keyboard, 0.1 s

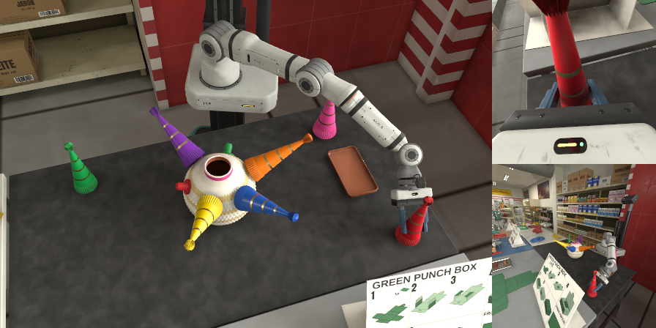R 525 1228 698, 9 61 -79, -99 1 -11, 53. Base. Camera 1290, 1 79 61, 100 -1 0

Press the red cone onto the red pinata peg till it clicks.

> a2 r13 x10
